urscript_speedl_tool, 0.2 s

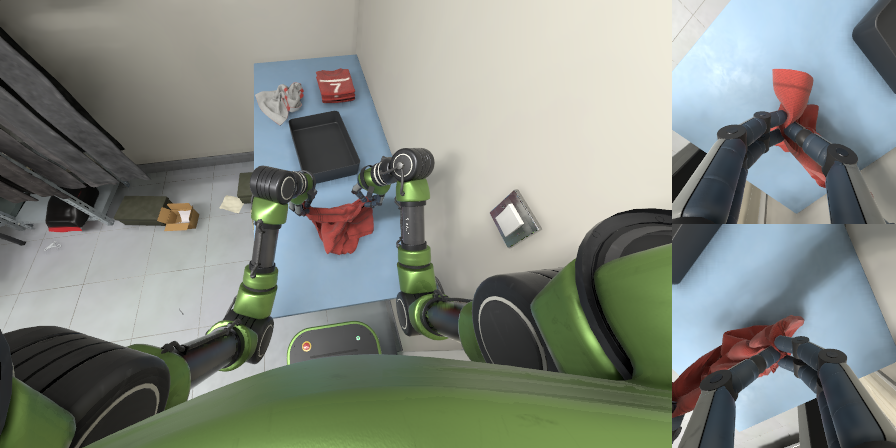R 101 644 422, -2 99 10, 94 5 -34, 0, tips 0 -12 142, 12 -1 144, -12 -1 145. L -94 644 400, -2 99 11, 62 -7 78, 0, tips 0 8 145, 12 -5 147, -12 -5 147. Base. Head -8 62. Camera 1658, 0 88 47, 100 0 0

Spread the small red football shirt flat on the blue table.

speedl(in_tool([0.094, -0.048, -0.061, 0.04, 0.12, 0.23]), a=5) # right
rq_move(255) # right
set_thumb([0.000, 0.000, 0.000]) # right
set_index([0.000, 0.000, 0.000]) # right
set_middle([0.000, 0.000, 0.000]) # right
speedl(in_tool([0.067, 0.066, -0.060, -0.07, 0.07, -0.08]), a=5) # left
rq_move(255) # left
set_thumb([0.000, 0.000, 0.000]) # left
set_index([0.000, 0.000, 0.000]) # left
set_middle([0.000, 0.000, 0.000]) # left
set_base([0.000, 0.000, 0.00])
set_head([0.00, 0.00])
